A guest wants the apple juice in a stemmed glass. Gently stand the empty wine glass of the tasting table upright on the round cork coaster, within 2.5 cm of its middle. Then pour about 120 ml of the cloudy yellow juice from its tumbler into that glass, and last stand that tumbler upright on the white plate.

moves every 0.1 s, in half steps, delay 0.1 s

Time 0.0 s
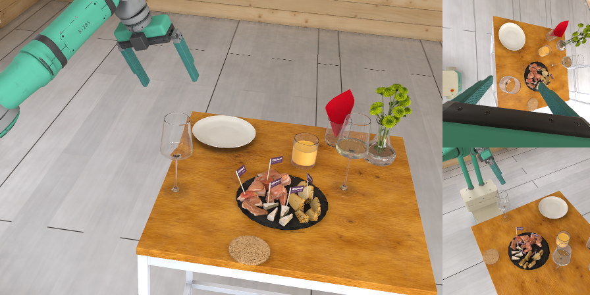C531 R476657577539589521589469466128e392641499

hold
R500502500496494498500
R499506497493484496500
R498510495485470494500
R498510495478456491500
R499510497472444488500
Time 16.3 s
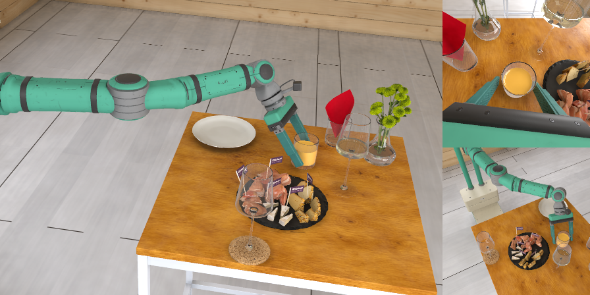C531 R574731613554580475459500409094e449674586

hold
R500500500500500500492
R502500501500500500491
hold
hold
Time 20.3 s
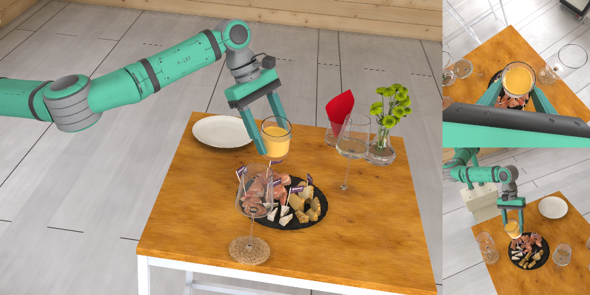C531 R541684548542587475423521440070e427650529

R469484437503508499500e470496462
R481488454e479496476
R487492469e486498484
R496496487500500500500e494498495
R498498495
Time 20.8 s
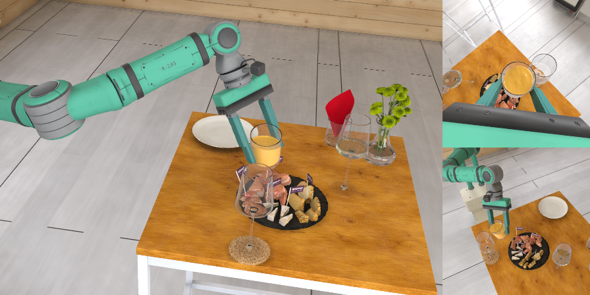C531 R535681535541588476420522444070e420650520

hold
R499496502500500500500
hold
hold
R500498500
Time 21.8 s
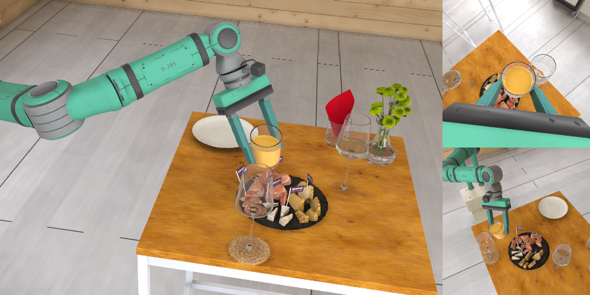C531 R535681535541588476420522445070e420649520

hold
hold
hold
R498494499505500498500
R497490496515500497500
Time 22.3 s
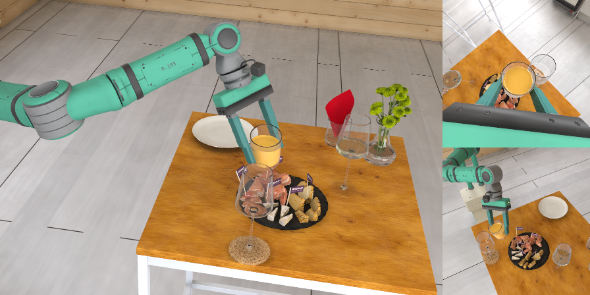C531 R535681535541588476420522445070e420649520

R497486492523500494500
R499484493530500493500
R499482493533500492500
R498482495534500491500
R497482496532500490500e480524474
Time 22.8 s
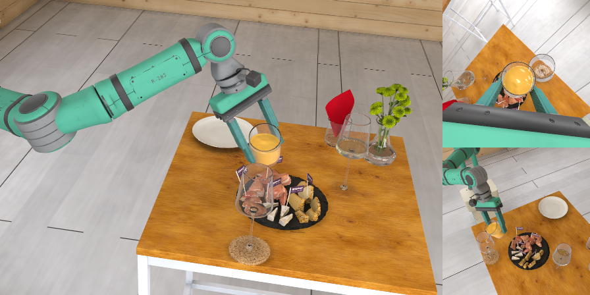C531 R534678533546589499422540453070e416654514

R499484497534500491500e482524477
R500488500533500492500
R500490500533500492500
R500492504527500491500
R499494502522500493500
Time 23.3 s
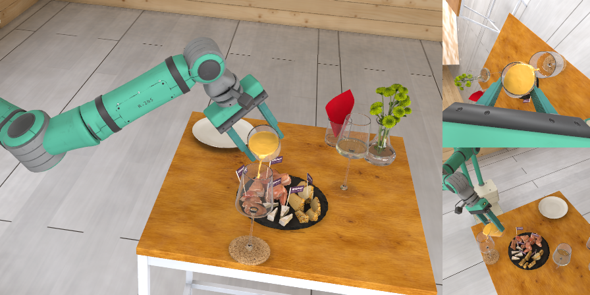C531 R534675533552582523425557467070e412662508

R499492502518500496500
R502494501518500496500
R501492503518500496500
R500494500518500496500
R500492500516500495500
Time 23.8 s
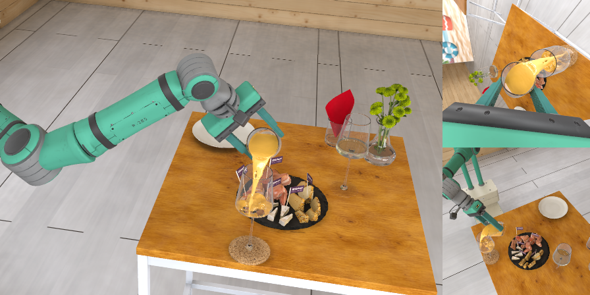C531 R534673534557573539428567479070e410669506

R499496497515500497500
R498494499515500497500
R500492500513500496500e492512494
R500494500513500496500
R498492499513500496500
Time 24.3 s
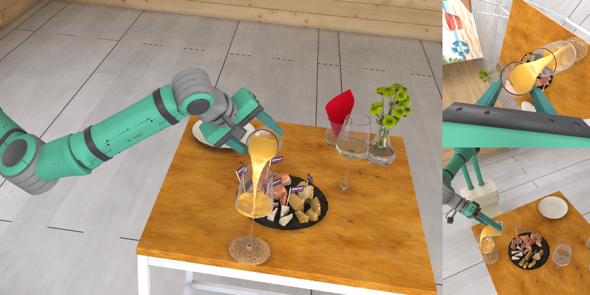C531 R534672533559565548431572489070e409674505

R499494497513500497500
R501492498513500497500
R500496500511500497500
R498494499511500497500
R499492497511500497500
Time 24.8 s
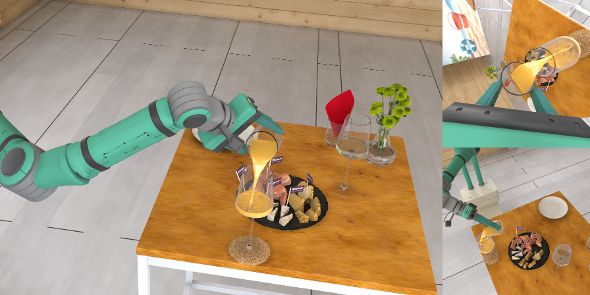C531 R534671533561557555433574497070e408679504

R501494498510500498500
hold
R500498500500500500500
R499502502490500502500
R501508503482500504500
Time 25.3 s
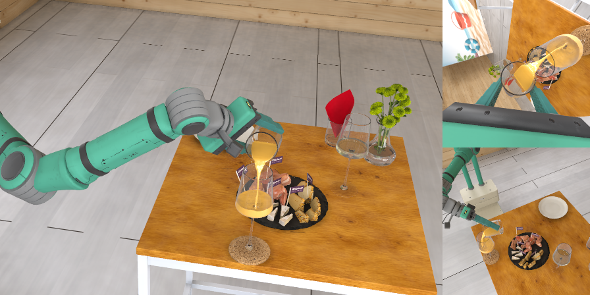C531 R534670533561554557434575500070e408681504

R500510504475500505500
R501512503470500507500e504456505
R499508502466500509500
R500508500466500509500
R500508500465500507500
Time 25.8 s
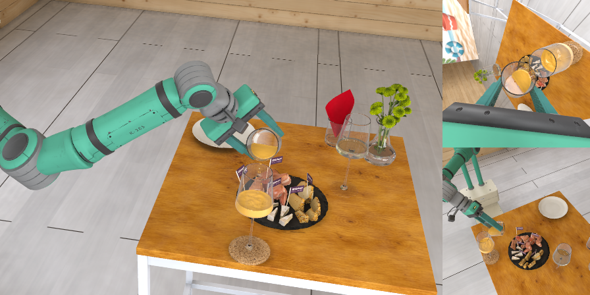C531 R534673533557570543429569483070e409671505

R499508497465500507500
R499504497466500509500
R499504497466500509500
R498506499465500507500e511458519
R499510502467500508500e511462519
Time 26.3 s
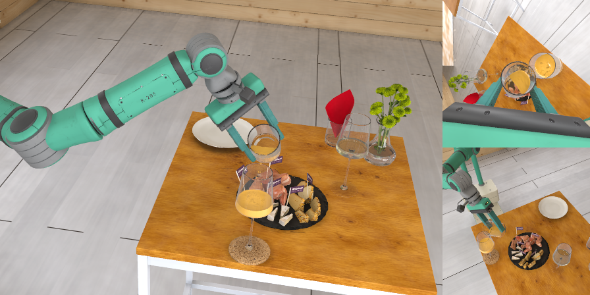C531 R534675533551585515424552461070e413661509

R500512504466500509500e515466523
R502516505466500509500e518470525
R502516505465500507500
R502514505467500508500
R501510507474500507500
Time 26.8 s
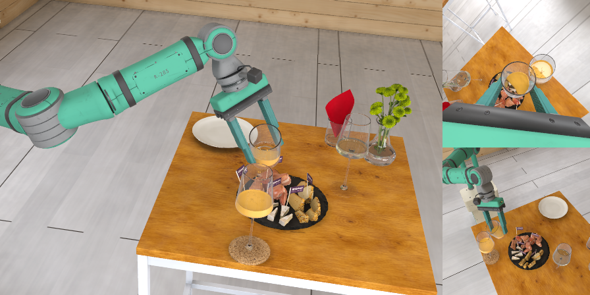C531 R534680534544589487421531447070e417652515

R502506505480500503500
R499502502490500502500
R499500502497500501500
hold
hold
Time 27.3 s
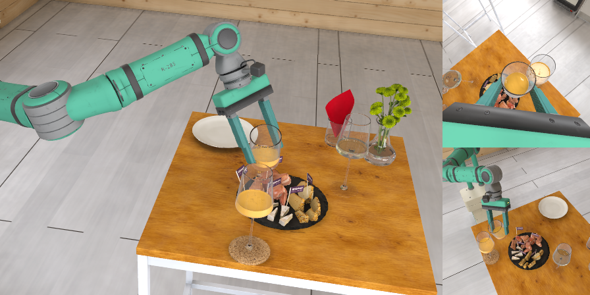C531 R534681535541588476420522444070e420650519

hold
R500500513
R501504530498498499500
R498510551497494501500
R493516566496490500500e506502505
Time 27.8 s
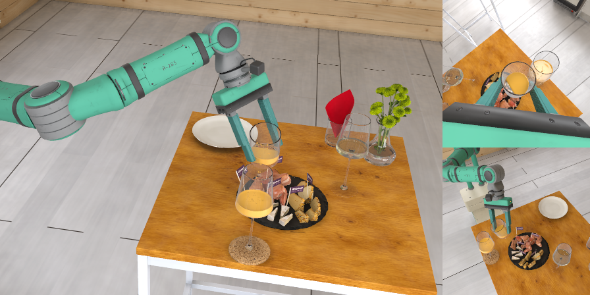C531 R535682539541588476421522443070e420650520

R488520584494480499500e502504501
R484524597492470498500e501510498
R483530604492464498500e504516500
R480530604490464497500e507516504
R480530604490464497500e510514507
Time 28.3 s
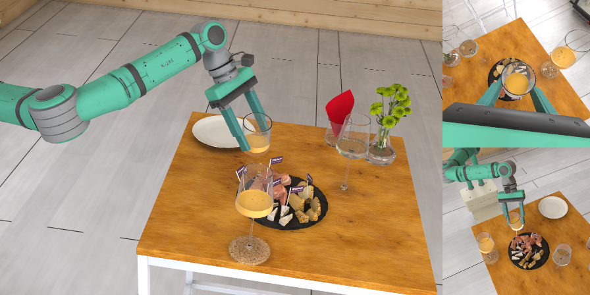C531 R531689563548585480437518425070e422652521

R480530604490464497500e514514512
R480530604490464497500e516514517
R480530604489464499500e519512521
R479530606489462499500e521510524
R480530604490464497500e520512526
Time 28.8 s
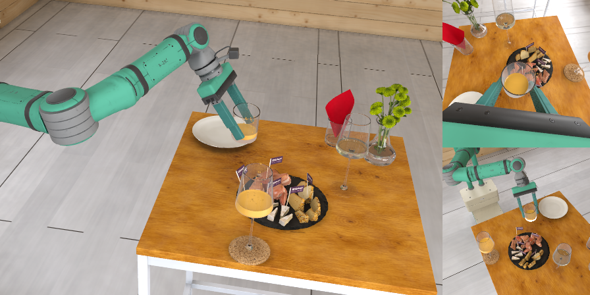C531 R526697592555583489466510406070e426656525

R480530604490464497500e523512530
R479532606492464498500e524512532
R479530606492466498500e525512538
R478532603492470498500e527512543
R476536603495480497500e532512552
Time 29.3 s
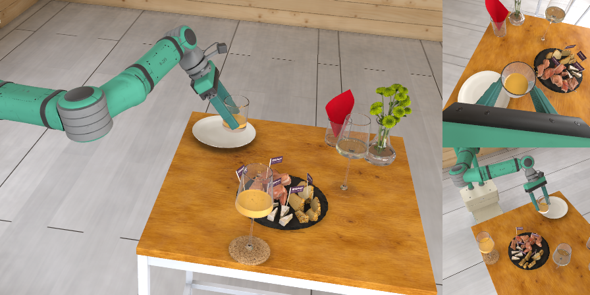C531 R520706620559581501498502400070e432659534

R479540597498490499500e532516559
R482550587e531524559
R485560573500498500500e527530552
R487560552e519532537
R492552529e511528522
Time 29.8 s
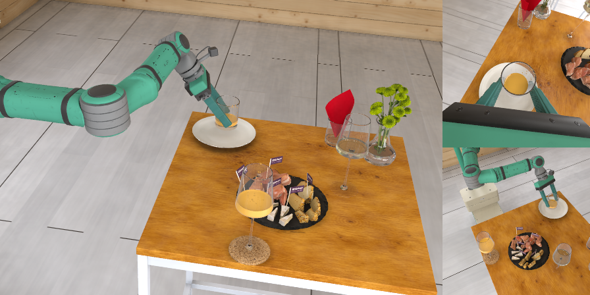C531 R516720643559581503506500400070e441665549

R497540514
R499528506
R499518502
R497512501
hold
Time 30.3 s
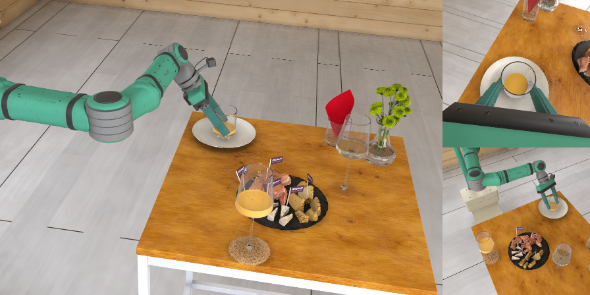C531 R515729646559581503506500400070e442670552

R500500500
hold
hold
R500500500500500500530
hold
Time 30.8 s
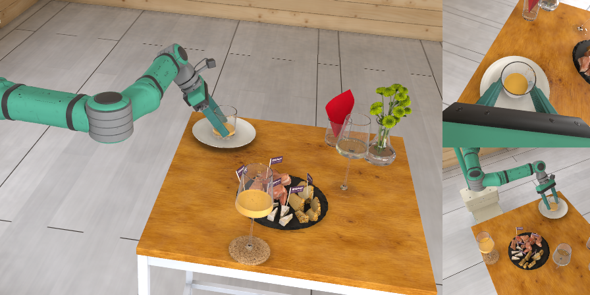C531 R515730646559581503506500400072e442671552

hold
hold
R500498500500500500528
R496488500
R491474500
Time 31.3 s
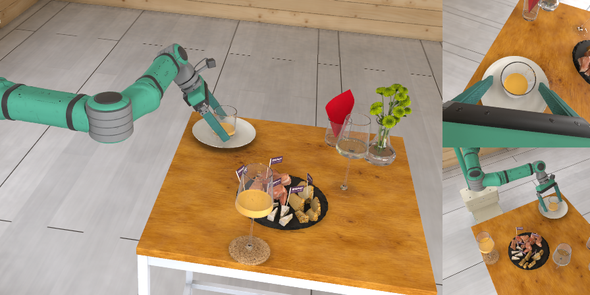C531 R515729646559581503506500400128e442671552

R485456499
R481440497
R477424497
R472416497e491446495
R474420498e490446497
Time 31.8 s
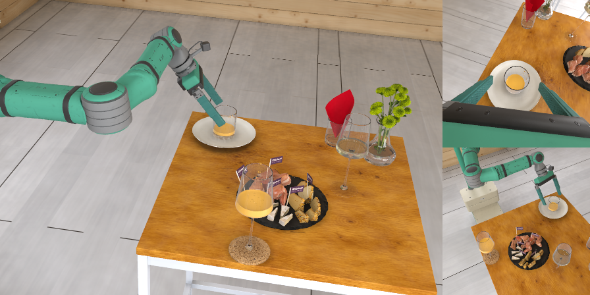C531 R510714646559580504506500400128e441664551

R479434498
R484454501
R491470500
R496486500
hold
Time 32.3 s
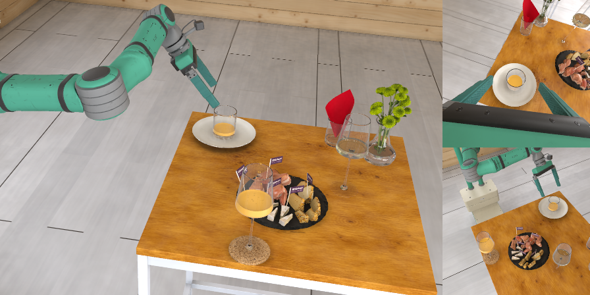C531 R505700646559581504506500400128e439654550

R500498500
hold
hold
hold
hold
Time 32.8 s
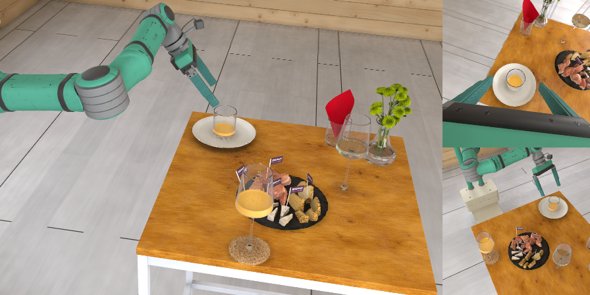C531 R505700646559581503506500400128e439654550

hold
hold
hold
hold
hold
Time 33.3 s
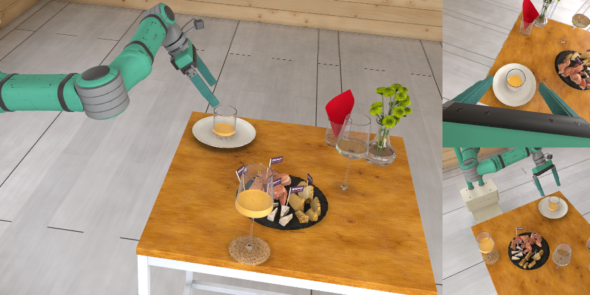C531 R505700646559581503506500400128e439654550

hold
hold
hold
hold
hold
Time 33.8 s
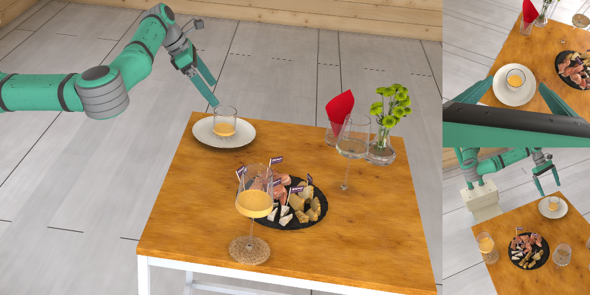C531 R505700646559581503506500400128e439654550

hold
hold
hold
hold
hold
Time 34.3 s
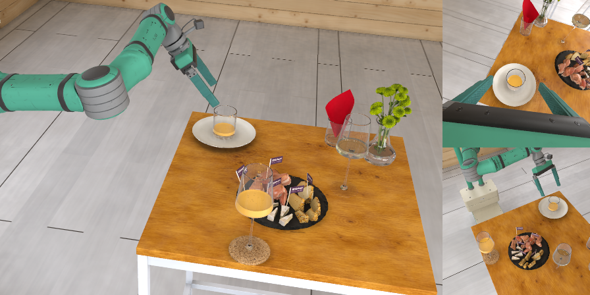C531 R505700646559581503506500400128e439654550

done
